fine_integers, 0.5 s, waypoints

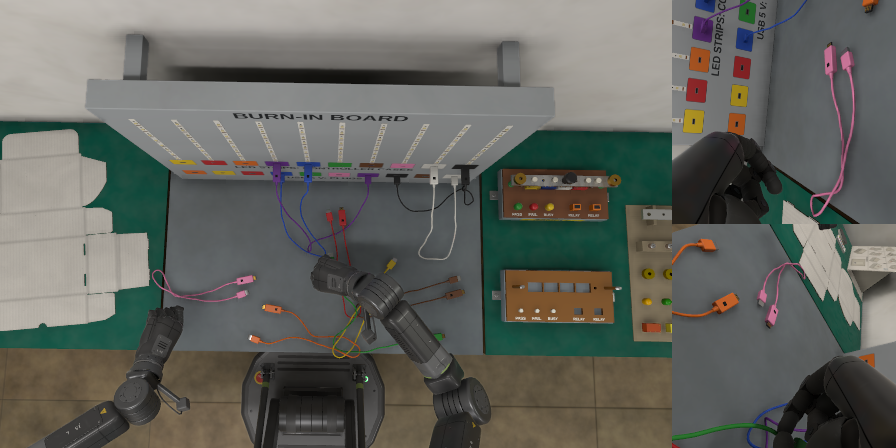R 442 -57 98, 35 -2 -94, 0 100 -1, 0, tips 17 40 108, 19 52 108, 7 45 63, -10 43 56, -22 42 51. L 320 333 109, 33 47 -82, -82 58 0, 17, tips 17 -25 106, 17 -69 108, 6 -43 74, -10 -40 66, -22 -39 60. Base. Camera 402 -62 1275, 13 -1 -99, 1 -100 1
44240,-5720,9754,28,27793,-217,0,1715,4041,10787,1902,5177,10829,670,4480,6269,-1024,4303,5592,-2209,4179,5065,31969,33269,10935,-11858,22874,3705,1659,1667,-2482,10646,1704,-6934,10763,637,-4348,7430,-966,-4007,6599,-2156,-3909,5972,0,0,0

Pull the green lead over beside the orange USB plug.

41112,3615,8691,-8212,26072,1694,60,1912,5536,9789,2139,3910,10021,669,4455,6280,-1075,4247,5579,-2168,4180,5054,31966,33272,10932,-11851,22862,3712,1689,1672,-2461,10654,1704,-6949,10770,679,-4380,7415,-985,-4008,6592,-2137,-3900,6003,-13,6,0
